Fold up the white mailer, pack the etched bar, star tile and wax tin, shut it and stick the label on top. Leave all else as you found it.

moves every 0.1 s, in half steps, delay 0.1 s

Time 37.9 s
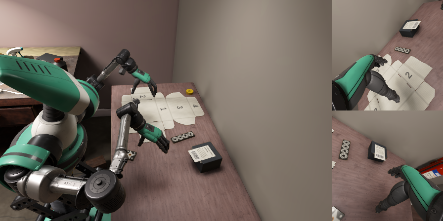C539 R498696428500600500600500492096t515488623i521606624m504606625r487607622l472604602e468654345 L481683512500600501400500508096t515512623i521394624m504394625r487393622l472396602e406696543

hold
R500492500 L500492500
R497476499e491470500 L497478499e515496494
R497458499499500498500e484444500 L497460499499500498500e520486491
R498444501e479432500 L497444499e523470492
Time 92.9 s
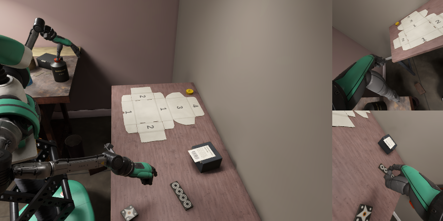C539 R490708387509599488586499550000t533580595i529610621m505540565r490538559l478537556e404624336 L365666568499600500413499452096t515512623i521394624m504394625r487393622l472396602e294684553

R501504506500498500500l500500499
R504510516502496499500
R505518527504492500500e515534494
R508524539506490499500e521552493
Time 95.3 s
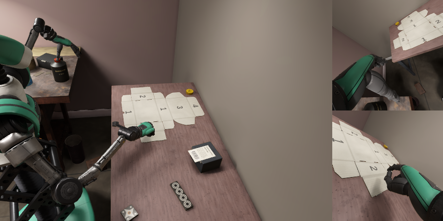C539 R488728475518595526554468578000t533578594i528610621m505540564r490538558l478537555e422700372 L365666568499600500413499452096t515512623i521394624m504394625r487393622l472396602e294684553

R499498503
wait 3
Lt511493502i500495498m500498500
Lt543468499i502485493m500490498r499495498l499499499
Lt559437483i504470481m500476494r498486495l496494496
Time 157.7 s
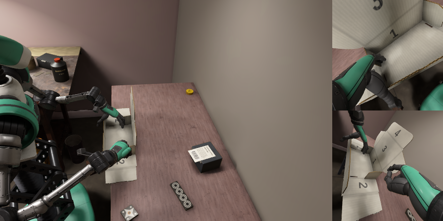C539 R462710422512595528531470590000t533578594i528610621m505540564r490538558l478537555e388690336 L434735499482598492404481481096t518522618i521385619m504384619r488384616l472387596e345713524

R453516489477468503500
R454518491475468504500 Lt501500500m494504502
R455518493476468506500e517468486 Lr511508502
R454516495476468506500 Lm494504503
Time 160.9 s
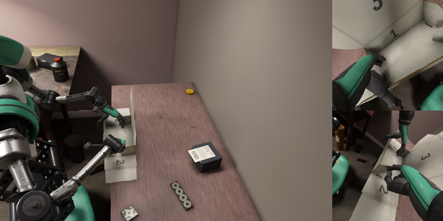C539 R453725433501600498487502599000t533578594i529611621m505540564r490538558l478537555e414677342 L435735499482598492404481481096t518521618i521385619m504385620r488384616l472387596e345713524

R512498450507508501500e468460465 Lm495503502
R502502462509508500500e453510476
R500504466510508501500e440542482
R496508459513512500500
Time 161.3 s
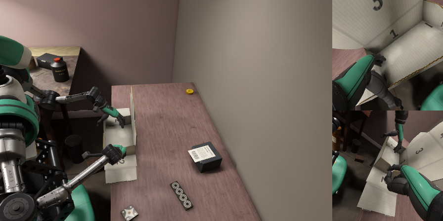C539 R454724423501600504491497600000t533578594i529610621m505540564r490538558l478537555e408670335 L435735499482598492404481481096t518521618i521385619m504384620r488384616l472387596e345713524

R491512446521518500500
R485518435525524500500 Lt501501500
R485518435528524501500
R488516445525520500500
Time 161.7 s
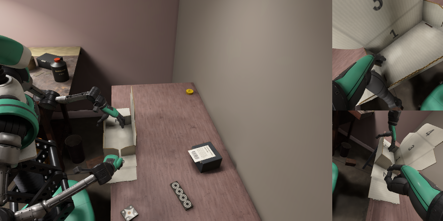C539 R452726413503598519505480598000t533578594i529610621m505540564r490538558l478537555e387685333 L435735499482598492404481481096t518522618i521385619m504384620r488384616l472387596e345713524

R492514461519516501500 Lt500499500
R498510479510510501500
R501506493
Lt501500500m495504502
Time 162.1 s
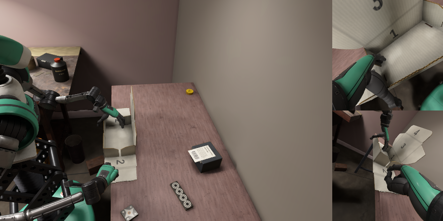C539 R450728406505595531514469594000t533578594i529610621m505540564r490538558l478537555e371691336 L435735499482598492404481481096t518521618i521385619m504384620r488384616l472387596e345713524

Lt501501500
hold
R504500503
hold
R503498501 Lt500499500
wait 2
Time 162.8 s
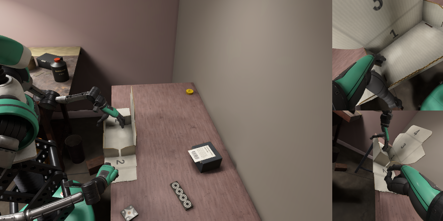C539 R450728406505595531514469594000t533578594i529610621m505540564r490538558l478537555e371691336 L435735499482598492404481481096t519522618i521385619m504384620r488384616l472387596e345713524

Lt501500500
hold
R503502501500502500500
R496508497504504500500
R488518491510508497500
R473534480518516495500
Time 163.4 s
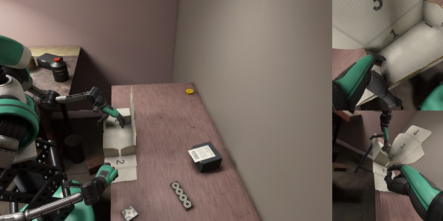C539 R449728406506595532515468593000t533578594i529610621m505540564r490538558l478537555e369692336 L435735499482598492404481481096t519522618i521385619m504384620r488384616l472387596e345713524

R460546472523524492500
R453554468526526493500 Lr511505501
R452556469527526492500
R457560475527526492500e416520573
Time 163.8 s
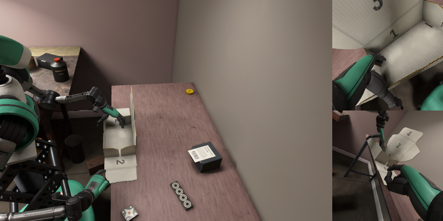C539 R442736401515588545526453584000t533578594i529610621m505540564r490538558l478537555e350697345 L434735499482598492404481481096t519522618i521385619m504384620r488384616l472387596e345713524

R465566482528526489500e437522573
R481574494527524487500e470524557
R499578507527520487500e499528539
R522564520519514490500e523528517
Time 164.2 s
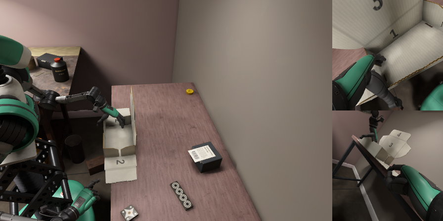C539 R435748397531575558535434567000t533578594i529610621m505540564r490538558l478537555e337702360 L434735499482598492404481481096t519522618i521385619m504384620r488384616l472387596e345713524

R538544525512510493500e535524502
R545510524e533508482
R542480518500500500500e526496472
R533446514496494502500e514486467
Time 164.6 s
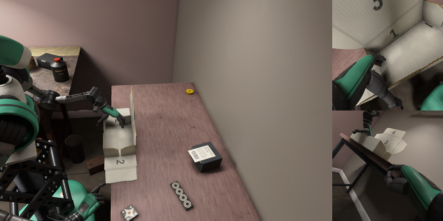C539 R441757401540566563536425556000t533578594i529610621m505540564r490538558l478537555e342706361 L434735499482598492404481481096t519522618i521385619m504384620r488384616l472387596e345713524

R524426510493488504500e509480466
R521418514491482505500e520474453 Lr510506501
R524420519491476505500 Lt501501501
R529426528493468504500 Lm495505503
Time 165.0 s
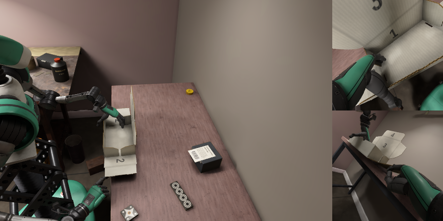C539 R445744404534570563533428562000t533578594i529610621m505540564r490538558l478537555e346702353 L434735499482598492404481481096t519522618i521385619m504384620r488384616l472387596e345713524

R532432535493462504500 Lt500500501
R536440546494462501500 Lt500499500
R538444557494464497500e601488468 Lt500498500
R540452569496468493500e600492482
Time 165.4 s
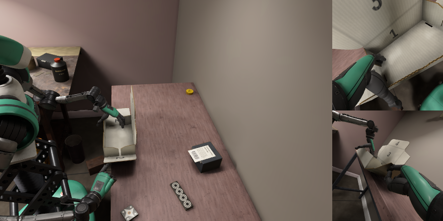C539 R450730411517574565517433572000t533578594i529609622m505540564r490538558l478537555e361699343 L435735499482598491404481481096t517523618i521385619m504385620r488384616l472387596e345713524

R542458577499472489500e601498498 Lt500498500
R540468583501474488500i500503499
R538476582501474488500 Lt501499500
R531484570501480490500 Lr510505501
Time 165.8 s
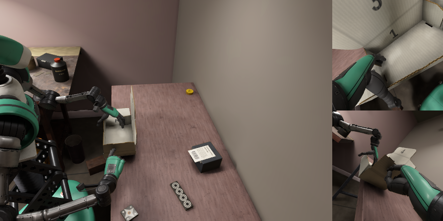C539 R457721425507575566497434575000t533578594i529609622m505540564r490538558l478537555e382698341 L435735499482598492404481481096t517521618i521385619m504385620r488384616l472387596e345713524

R523492551501486493500
R511498528500494496500 Lt501501500
R506500511501498497500i500501500
Lm495504502
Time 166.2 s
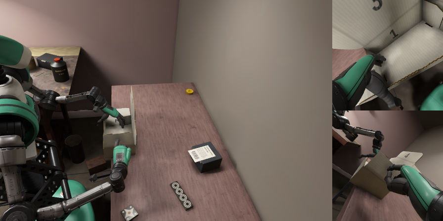C539 R461719435504574567485434574000t533578594i529610621m505540564r490538558l478537555e394699345 L435735499482598492404481481096t518521618i521385619m504385620r488385616l472387596e345713524

R504502503
Ri500499500 Lr510504501
Rt500495507i499499501m500499503r500500501
Rt498477521i497498501m500498518r500497511l500500502
Rt491442531i495496502m500523550r499506542l501497524
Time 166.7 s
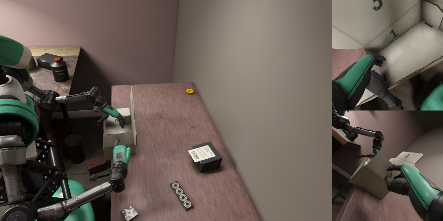C539 R461719435505574567485434573000t533577596i529610622m505540565r490538559l478537555e394699346 L435735499482598492404481481096t518522618i521385619m504384620r488384616l472387596e345713524

Rt488429524i495495503m499554556r498538560l498517549
Rt487439508i497495502m499564537r495564548l493556547
Rt490461497i497497502r497555521l491566522
Ri497500500m500521500r501530502l498543500 Lm496504503
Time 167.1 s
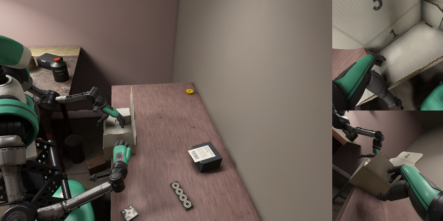C539 R461719435505574567485434573073t521507627i523605624m504586625r487570621l475555605e394699346 L435735499482598492404481481096t518522618i521385619m504384620r488384616l472387596e345713524

Ri498502499r501515498l500519493
Rt499497499i498502499m500503500r501510498l501508496
Ri499502499 Lr509504501
Rt499500500m500499500r500501499l500502500
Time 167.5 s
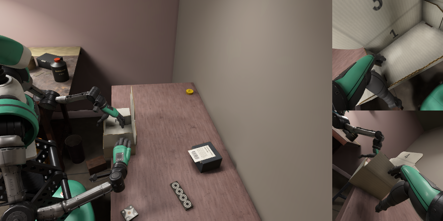C539 R461719435505574567485434573096t516489623i521605624m504606626r487605622l472602603e394699346 L435735499482598492404481481096t518522618i521385619m504384620r488384617l472387596e345713524

R504500507i500501500
R500500513i501498501m499500500r500497500l500498501 Lm496504502
R498498517t500505501i501495502m500499500
R495496521t500515504i501488503m500496501r500496500l500499501e505496497 Lr509504500
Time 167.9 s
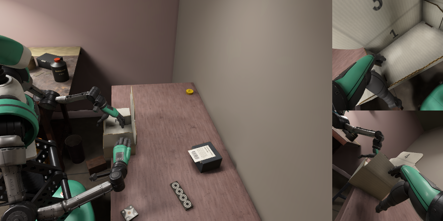C539 R461719436505574567485434573096t515488623i520605624m504606626r488605621l472602604e394700346 L435735499482598492404481481096t518522618i521385619m504384620r488384617l472387596e345713524

R495496523t501531504i500482503m500490501
R495496525t501530503i500482501m500490500r500495500l500499501
R495498525t501534498i500481499m500489500
R496500527t501518498i500489499r500495500l500496502
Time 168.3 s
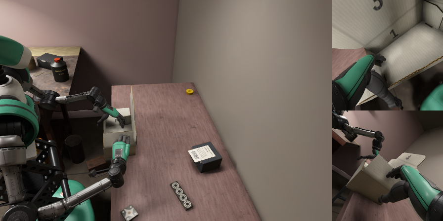C539 R459717440505574567485434573061t516516628i520586628m504597626r488600621l472600605e395699346 L435735499482598492404481481096t518522618i521385619m504384620r487384616l472387596e345713524

R496504527t499481498i501504499m501493500r500488501l500494502
R498508526t499488498i501497499m501481499r500479500l499481503
R496510527t499487498i501504499m500485499r500485500l499488502 Lr510504501
R497514529t500499498i501503499m500492499r500491500l500491501
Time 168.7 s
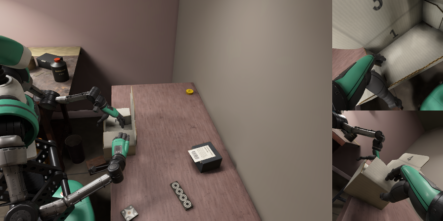C539 R458717445505574567485434573047t515517626i520575626m504584626r488586622l472588609e396700347 L435735499482598492404481481096t518522618i521385619m504384620r487384616l472387596e345713524

R497518529t500493500i501511500m500506500r500503500l501504500
R499522528t500496500i501510500m500506500r500503500l501502500
R500524525496500500500t500492500i501514500m500510500r500508500l500507500
R502524520492500498500t500497500i500507500m500504500r500503500l500502500 Lm496505503
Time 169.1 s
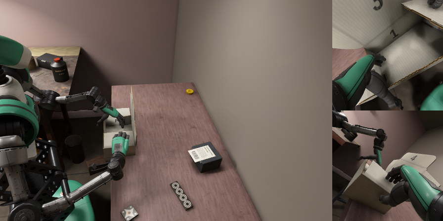C539 R457720449504574567485434573053t515513625i521582625m504580625r488581622l472584609e396702349 L434735499482598492404481481096t519522618i521385619m504384620r487384616l472387596e345713524

R501522515489500497500t500497500i500502500m500503500r500502500l500502500
R500522513484502495500t500502500i499495500m500498500r500498500l500497500 Lt500499500
R501520515477502495500t500501500i500494501m500500501e530468484 Lr510504501
R501518515469500494500t501508499i500496500m500498500r500496500l500496500e542458482
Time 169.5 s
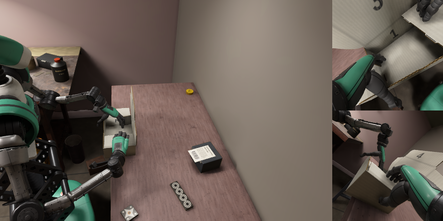C539 R456724452506578562484440578062t515509625i521587625m504585625r488585622l472586610e398701349 L435735499482598492404481481096t519522618i521385619m504384620r487384616l472387596e345713524

R502516512467500493500t501509500 Lt501500500
R503516510468500495500t501509500m500498500r500497500
R503516510470500496500i500499500 Lt501501500
R505516509475498495500t501505500i500498500
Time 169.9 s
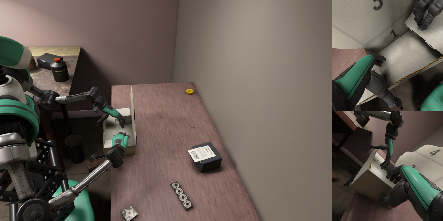C539 R456728453511590543482459589056t515513624i521584625m504583625r488581622l472582610e407693346 L435735499482598492404481481096t519521618i521385619m504384620r488384616l472387596e345713524

R506516506477498495500
R506516506478500496500t501507500i500496501m500497500l500499500 L496530500491500514500t499500500
R505514504480500497500i500495500r500497500l500496500 L497522499492500515500m495505503
R505514504480500497500m500496499 L500516500493500517500
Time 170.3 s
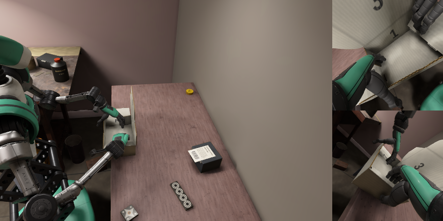C539 R457731452515595527480476595053t515515624i521583625m504582625r488580622l472582610e413689348 L434735499482598492404480481096t519522618i521385619m504384620r488384616l472387596e345713524

R506514503482500496500t500506500i500496500m500497500r500496500l500497500 L503506501492500518500m495506503
R505512502483500498500t500506499i500496500m500497500r500497500l500497500 L505498502492498518500
R504510500486498499500t500507499i500495500r500497500 L506494503492498515500r509504501
R502508499486498499500t500508499i500495500m500497500r500497500l500497500 L505494502t497499500m496505501
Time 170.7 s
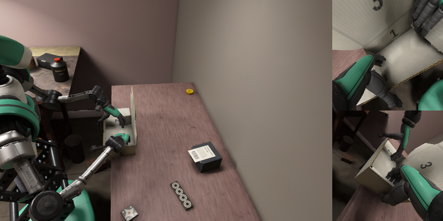C539 R458733452517597514480489597046t515518625i521579625m504578625r488576622l472578610e416689350 L435734499476597491405474481096t518522618i521385619m504385621r488385617l472387596e349712523

R502506499487500498500t500509499i500494500m500496500r500497500 L504496500495500507500m496502499r509503500e512490505
R502506499487500498500t500509499i500494500m500496500r500497500l500497500 L502496499m496499499
R501506497489500497500t500510498i500493499m500496499r500497500l500497500 Lt499500500m496497498
R501506497489500497500t500510498i500492499m500495499r500497500l500496500 Lm496497498r509503500
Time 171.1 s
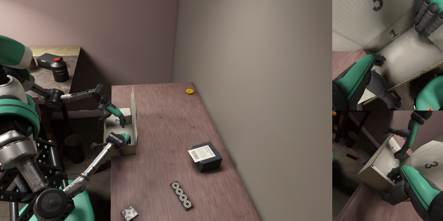C539 R459734451518598505480499598035t515524624i521575625m504574625r488572622l472574610e418690353 L436733500471595491407469480096t516521618i521385619m504390622r488385617l472387596e352710524

R501506497487500498500t501510498i500492498m500495499r500497500 Lm496497498r509503500
R502504499487500498500t501510498i500492499m500496500r500497500l501497500 L500500500m496496498
R500504500487500498500t501510498i499492499m500496500
R500504500487500498500t501512497i499491498m500495499r500498500l500498500 Lm496497499
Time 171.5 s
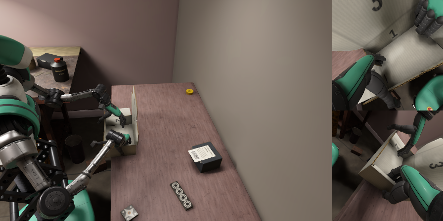C539 R459735450520598497480507598026t515530623i521570625m504570624r488568622l472570610e420690355 L436732499470595490407469480096t515521618i521385619m503387620r488384616l472387596e352710524

R498506501485500497500t501514496i500490498m500495499r500497500l500498500 Lm496497499
R498506501483500498500t502516496i500489498m500495499l500498500 Lm497497499
R499506503483500498500t502518495
R501506502483500498500t502520494i500490498
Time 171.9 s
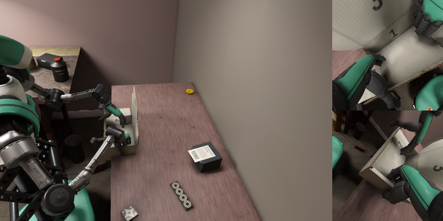C539 R459735450522597488480517597025t515528624i521568625m504568624r488566622l472568610e422691358 L436732499471595490407469480096t515521618i521385619m504384620r488384616l472387596e352710524

R500506500485500497500t501522493 Lr508503501
R500506500489500497500t501523492
Rt501525491i500490497m501496499 Lm496499500
R499506498498500501500
